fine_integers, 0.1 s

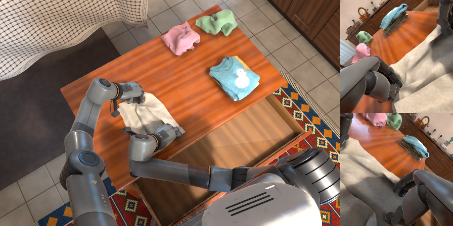R 420 -48 777, 1 -1 -100, 18 -98 1, 47, tips 16 15 124, 26 78 125, 6 79 125, -15 79 121. L 617 -26 776, 0 0 -100, -4 100 0, 0, tips 16 -51 119, 24 -55 124, 6 -52 123, -13 -50 121. Base. Camera 143 74 1834, 32 -17 -93, -50 -87 -1
41991,-4803,77747,31186,2908,67,4719,1637,1487,12353,2641,7833,12462,560,7879,12473,-1548,7925,12090,61654,-2561,77591,635,-31384,70,0,1625,-5146,11862,2425,-5538,12413,560,-5233,12268,-1286,-5025,12080,0,0,0

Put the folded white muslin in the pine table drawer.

41981,-4833,77286,31191,2912,57,4742,1649,1507,12353,2629,7808,12464,560,7841,12470,-1533,7865,12096,61605,-2463,77198,627,-31379,3,0,2027,-6856,10926,2327,-3755,11609,560,-4708,12017,-1294,-5016,12081,0,-3,0
